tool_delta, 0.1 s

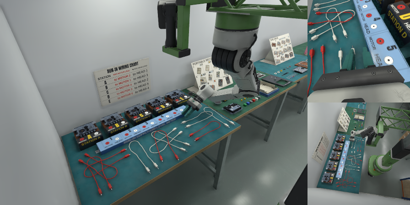R 179 763 1032, -69 63 -35, -46 0 89, 26. Base. Camera 812, -3 53 85, 100 5 0

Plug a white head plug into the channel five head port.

R500479518499503501500 B500500500
